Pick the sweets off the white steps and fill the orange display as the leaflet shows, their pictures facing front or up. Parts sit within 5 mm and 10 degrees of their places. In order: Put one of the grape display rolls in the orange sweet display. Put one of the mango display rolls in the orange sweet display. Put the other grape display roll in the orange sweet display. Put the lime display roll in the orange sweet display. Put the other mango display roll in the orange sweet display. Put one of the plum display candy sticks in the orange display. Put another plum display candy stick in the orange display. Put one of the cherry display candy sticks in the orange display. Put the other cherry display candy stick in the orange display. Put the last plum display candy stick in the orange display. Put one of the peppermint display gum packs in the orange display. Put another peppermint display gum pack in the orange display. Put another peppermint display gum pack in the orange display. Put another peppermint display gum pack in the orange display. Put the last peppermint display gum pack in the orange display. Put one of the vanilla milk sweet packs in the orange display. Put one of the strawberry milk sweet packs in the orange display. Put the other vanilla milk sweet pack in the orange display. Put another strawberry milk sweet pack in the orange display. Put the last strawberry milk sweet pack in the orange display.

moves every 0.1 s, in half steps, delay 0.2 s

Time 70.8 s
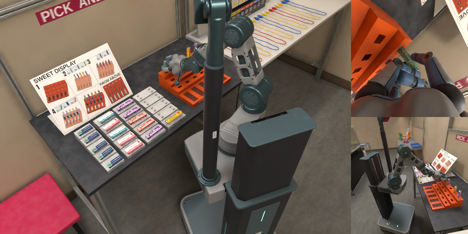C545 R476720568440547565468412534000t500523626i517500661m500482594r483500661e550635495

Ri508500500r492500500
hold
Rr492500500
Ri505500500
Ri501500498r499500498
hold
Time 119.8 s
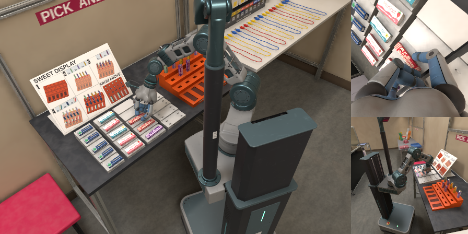C545 R442742498463588470568548556000t500523627i522500657m500482594r476500658e523645503

hold
Ri492500500r508500500
R500500500
Rr509500500
Ri494500499r509500498
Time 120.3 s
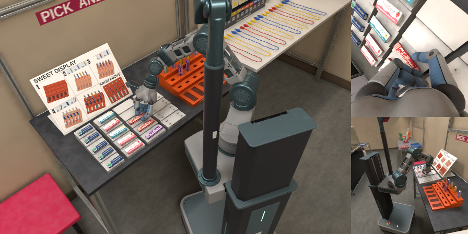C545 R443742498463588470568548555000t500523627i521500657m500482594r477500658e523645503

Ri491500498r511500498
Ri489500497r512500497
Ri487500496
Ri484500493
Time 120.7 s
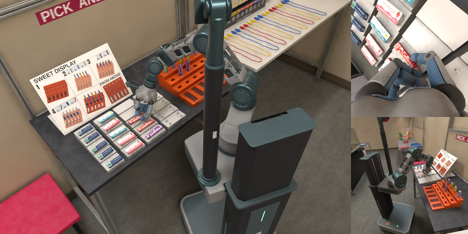C545 R443741498463588470568548556000t500523627i518500659m500482594r481500660e523645503

Ri483500491
hold
hold
R499488497
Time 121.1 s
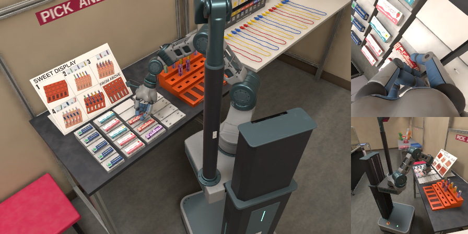C545 R443741498463588470568548555000t500523627i516500660m500482594r481500661e523645503

R499470497
R498452499
R502450501
R500466500
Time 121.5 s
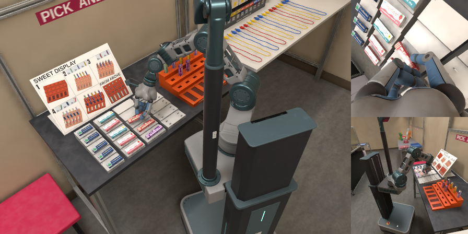C545 R442737498463588470568548555000t500523627i515500659m500482594r480500662e524644502

hold
hold
hold
hold
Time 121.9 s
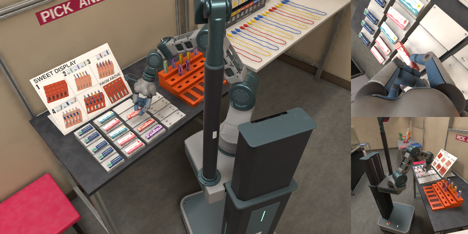C545 R442732498463588470568548556000t500523627i515500659m500482594r480500662e526641501

R512494507504496500500
R529488514511490500500
R549486522519484501500
R564486528523480501500
R574488536528476500500
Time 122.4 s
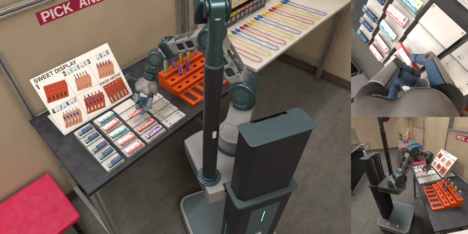C545 R445731500464589472566546559000t500523627i515500659m500482594r480500662e529640500

R578486542530474499500
R578486546530474499500
R575486549530474499500
R572488552530474499500
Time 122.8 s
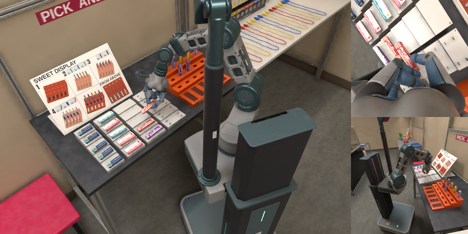C545 R460728507466593483554534577000t500523627i515500659m500482594r480500662e541635496

R570488556530474499500
R569486560530474499500
R566486561530476499500
R564488562530476499500
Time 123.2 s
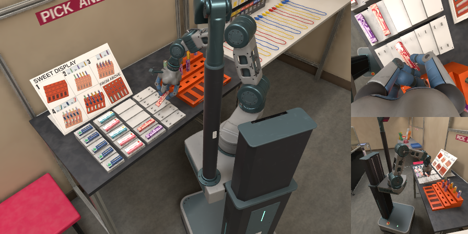C545 R475725518468595498538515591000t500523627i515500659m500482594r480500662e553632491

R560488565530474499500
R559486569530474499500
R556488570530474499500
R555488572530474499500
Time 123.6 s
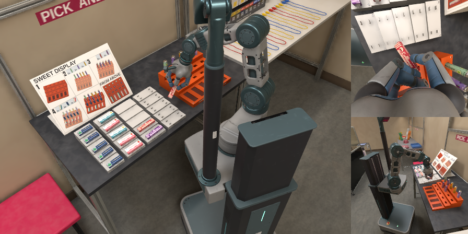C545 R488723532466593512521495598000t500523627i515500659m500482594r480500662e563630486

R553488573530474499500
R550488574530474501500
R548488575530474501500
R546488579530476501500
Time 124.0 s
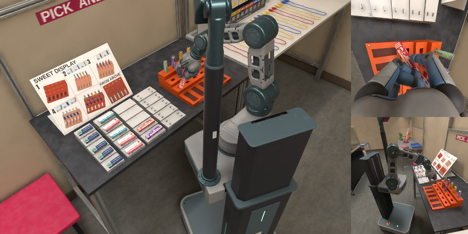C545 R499720547463589525502474597000t500523627i515500659m500482594r480500662e569630484

R541488581530476499500e516516515
R536490583530474499500e512514524
R532490582530474501500e510516534
R525490588532474502500
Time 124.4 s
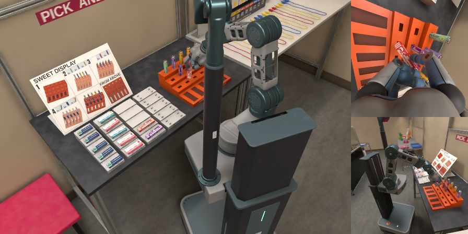C545 R508717564457583536486454588000t500523627i515500659m500482594r480500662e572631486

R525492588532474502500
R522494580528476500500
R516502569523480501500
R506514543514488501500
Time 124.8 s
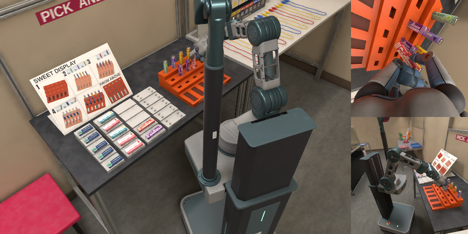C545 R514715582449574544470437572000t500523627i515500659m500482594r480500662e574635495

R500522522508496501500
R494520509
R497512503
hold
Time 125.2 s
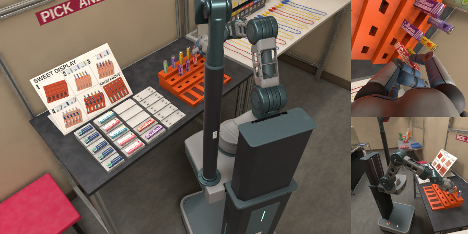C545 R516717592444569547464429561000t500523627i515500659m500482594r480500662e574639503

hold
hold
hold
hold
R498502499501502498500
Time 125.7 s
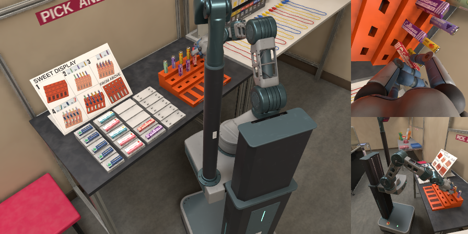C545 R516719592444568547464429560000t500523627i515500659m500482594r480500662e574640504

R497504497504506495500
R495504496506510490500
R496502494507512488500
R496504494506510490500
R498504495506508491500
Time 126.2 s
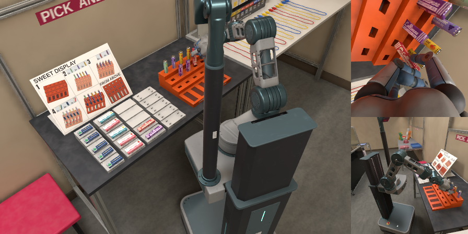C545 R515720592449569551464429560000t500523627i515500659m500482594r480500662e572639502

R499506497
R498506499
R500504504
R500502506502500501500
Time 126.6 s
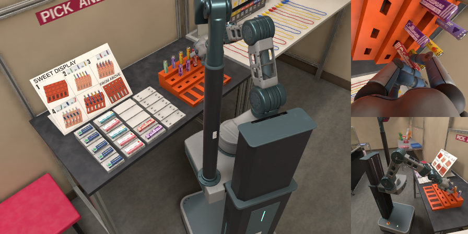C545 R515721591456570556463429559000t500523627i515500659m500482594r480500662e570637499

R500502504506500500500
R501504498512498503500
R503508488522498504500
R506512481530498506500
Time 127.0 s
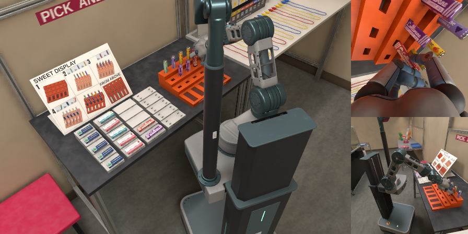C545 R515721592456569557463428558000t500523627i515500659m500482594r480500662e570637500

R506516474535498505500
R505518476535498505500
R503520482522498504500
R501520492
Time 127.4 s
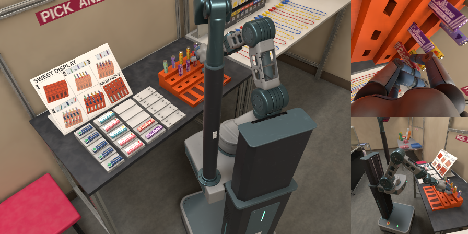C545 R516723589452555569465417543000t500523627i515500659m500482594r480500662e570638498

R501520498502500501500
R500520500
hold
hold
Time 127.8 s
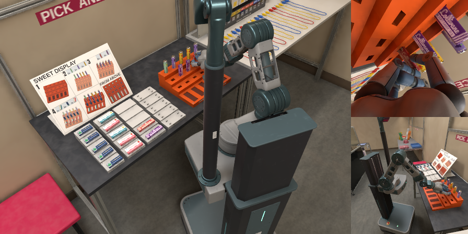C545 R516727587451547573466412534000t500523627i515500659m500482594r480500662e569640499

R500500500
hold
hold
Ri508500500r492500500
hold
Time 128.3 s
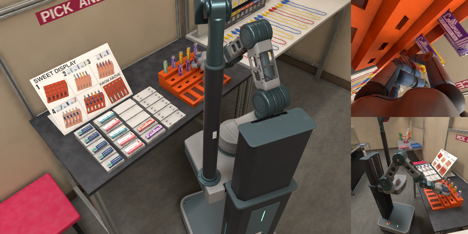C545 R516729587451547573466412534000t500523627i515500659m500482594r480500662e569641500

Ri508500500r492500500
Ri509500500r492500499
Ri504500499r497500498
Ri501500499r502500497
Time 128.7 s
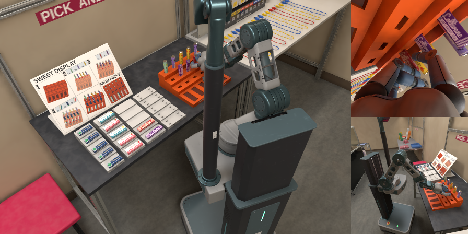C545 R516729587451547573466412534000t500523627i522500658m500482594r472500662e569641500

Rr506500496
Ri499500500
hold
Rr502500500
